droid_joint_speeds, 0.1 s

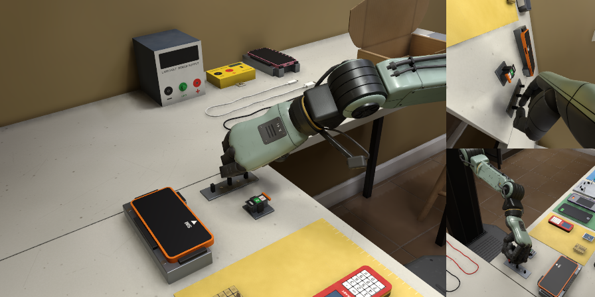R joints 12 3 90 -35 -50 -11, 588 -229 24, -4 -67 -74, 100 -6 0, 0, tips 22 44 129, 25 67 131, 8 52 86, -13 48 77. Torso joints 738. Camera 893 336 461, -36 -77 -52, -89 46 -6

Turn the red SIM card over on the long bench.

[0.06, -0.02, 0.17, 0.18, -0.04, -0.28, 1.00, 0.000, 0.000, 0.000, 0.000, 0.000, 0.000, 0.000, 0.000, 0.000, 0.000, 0.000, 0.000, 0.000]
